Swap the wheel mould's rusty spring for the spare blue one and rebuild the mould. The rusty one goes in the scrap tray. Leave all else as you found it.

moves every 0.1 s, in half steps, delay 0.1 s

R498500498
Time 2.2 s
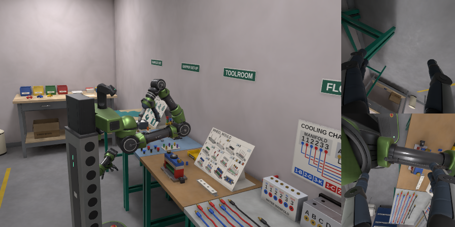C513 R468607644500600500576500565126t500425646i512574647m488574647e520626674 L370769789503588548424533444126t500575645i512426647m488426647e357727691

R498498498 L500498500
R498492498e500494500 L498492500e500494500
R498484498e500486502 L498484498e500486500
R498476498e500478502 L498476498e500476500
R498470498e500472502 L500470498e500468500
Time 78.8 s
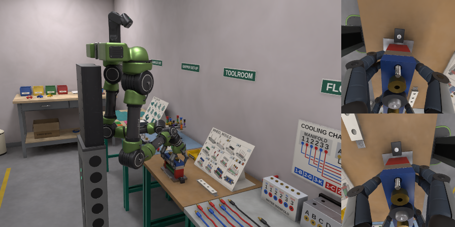C513 R517677636500600500409500458050t500467645i512533646m488533647e454630557 L501677669500600500591500542050t500533645i512466646m488466647e400630668

hold
R498500498t500513497i500489498m500489498 L498500498t500487498i500511498m500512498
Rt500499500i500499500m500499500 Lt500501500i500501500m500501500
Rt500499500i500501500m500501500 Lt500501500i500499500m500499500
Rt500498500i500503500m500503500 Lt500502500i500497500m500497500
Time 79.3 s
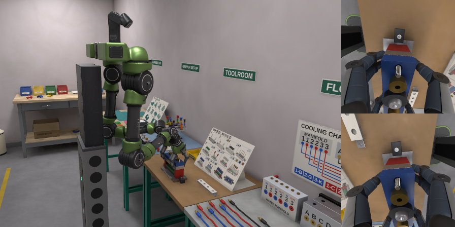C513 R516677636500600500409500458053t500464645i512534647m488534647e454630557 L501677669500600500591500542054t500536645i512465647m488465647e400630668

R498498500t500498500i500504500m500504500 Lt500502500i500496500m500496500
Rt500495500i500506500m500507500 Lt500506500i500494500m500493500
Rt500495500m500505500 L498500498m500495500
Li500497500
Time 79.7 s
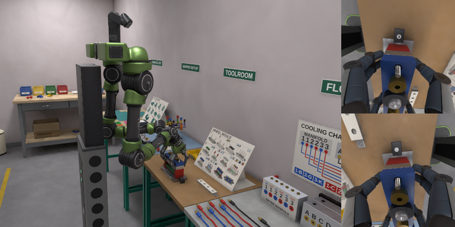C513 R516677636500600500409500458063t500460645i512540647m488540647e454630557 L502677669500600501591500542064t500540645i512460647m488460647e400630668

hold
hold
R498490498 L498490498
R498476498 L498474498
R496460503 L501458496
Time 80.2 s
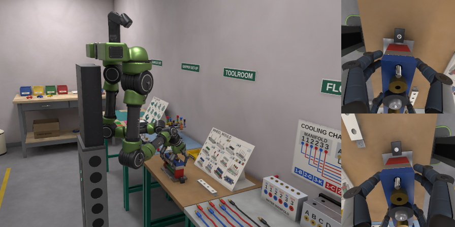C513 R516676636500600500409500458065t500458645i512541647m488541647e454630557 L501676669500600501591500542066t500542645i512459647m488459647e400630668

R494448511 L504446487
R490448522 L509448480
R487458529 L512458474
R488474526 L510472478
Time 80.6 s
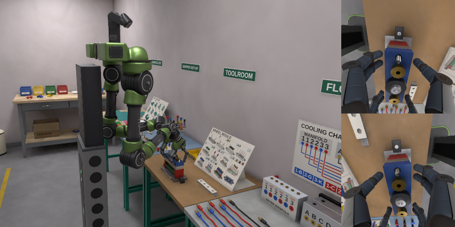C513 R515668639500600500409500458065t500458645i512541647m488541647e456631560 L503668667500600501591499542066t500542645i512459647m488459647e403630668

R492486515 L508486485
hold
hold
L498498498
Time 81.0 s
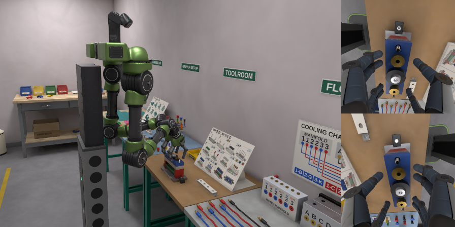C513 R514666641500600500409500458065t500458645i512541647m488541647e457631562 L504666665500600501591500542066t500542645i512459647m488459647e405631668

hold
Rt500505501i500496500m500496500 Lt500496501i500504500m500504500
R500500498i500495500m500495500 L498498500498500500500t500495501i500505500m500505500
R502500498502498500500t500505500i500495500 L498498500t500495500i500505500
Rt500505500i500495500m500495500 Lt500495500i500505500m500505500
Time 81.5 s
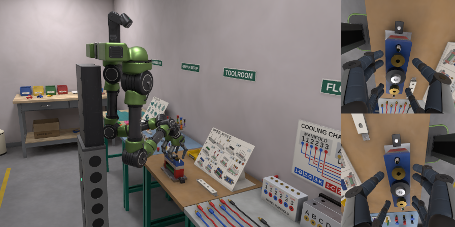C513 R515666641500600500409500458058t500462646i512537647m488538647e457631562 L504666665500600500591500542059t500538646i512463647m488462647e405631668

Rt500505500i500495500m500495500 L500498500t500495500i500505500m500505500
Rt500505500i500495500m500495500 Lt500495500i500505500m500505500
Rt500505500i500495500m500494500 Lt500495500i500505500m500505500
Rt500505500i500495500m500494500 Lt500494500i500505500m500506500
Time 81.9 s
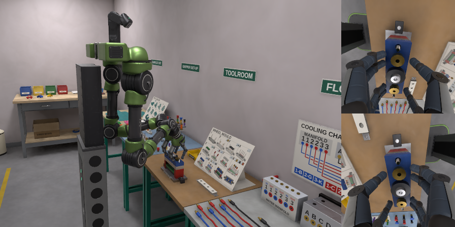C513 R515666641500600500410500457047t500468646i512532647m488532647e457631561 L504666665500600500591500542048t500533646i512468647m488467647e405631668

R498498498t500505500i500495500m500494500 Lt500495500i500505500m500506500
Rt500505500i500495500m500494500 Lt500494500i500505500m500506500
Rt500505500i500495500m500494500 Lt500494500i500505500m500506500
Rt500505500i500495500m500494500 Lt500494500i500505500m500506500
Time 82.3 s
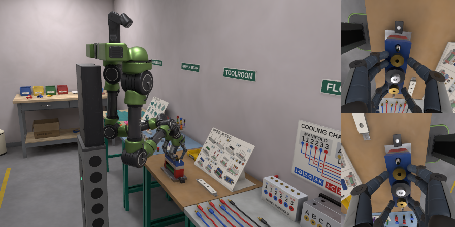C513 R515666641500600500409500457035t500474646i512526647m488525647e457631561 L504666665500600500591500542035t500526646i512474647m488474647e405631668

Rt500505500i500495500m500494500 Lt500494500i500505500m500506500
Rt500505500i500495500m500494500 Lt500494500i500505500m500506500
Rt500505500i500495500m500494500 Lt500494500i500505500m500506500
Rt500501500i500495500m500499499 Lt500500499i500505500m500501500
